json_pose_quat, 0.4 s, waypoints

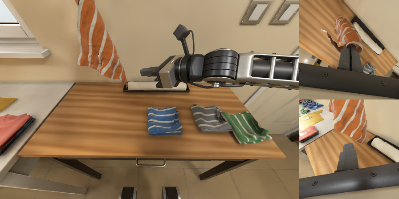R 432 17 1071, 50 79 -36, 85 -53 1, 0. L 538 197 1285, 29 -1 -96, 48 -86 15, 2. Base. Head 0 46. Camera 121 0 1259, 70 0 -72, 0 -100 0
{"right": {"position": [0.432, 0.017, 1.071], "rotation": [0.272, -0.719, -0.401, -0.498], "gripper": 0.000}, "left": {"position": [0.538, 0.197, 1.285], "rotation": [0.041, 0.955, 0.257, 0.139], "gripper": 0.002}, "base": [0.000, 0.000, 0.000], "head": [0.000, 0.799]}

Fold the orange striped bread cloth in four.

{"right": {"position": [0.428, 0.017, 1.071], "rotation": [0.252, -0.733, -0.370, -0.512]}, "left": {"position": [0.547, 0.177, 1.287], "rotation": [0.061, 0.908, 0.392, 0.133]}}
